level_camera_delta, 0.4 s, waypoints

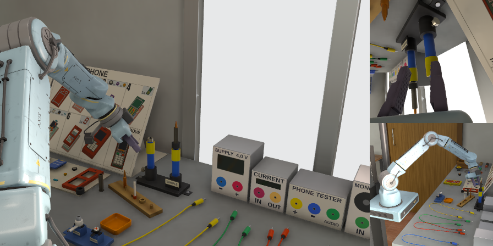R -134 441 1023, 57 81 15, -26 0 96, 31. Camera 568, 1 35 94, 100 -2 0

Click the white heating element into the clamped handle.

R500498441484479540491
